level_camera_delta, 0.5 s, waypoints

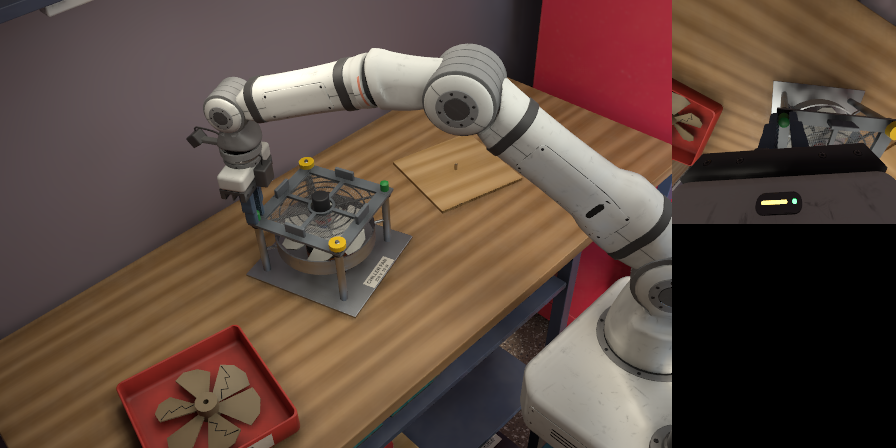R -218 790 929, -1 100 0, 33 0 94, 15. Camera 941, -6 66 74, 100 9 0

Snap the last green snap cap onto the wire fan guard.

R501500500500500500515
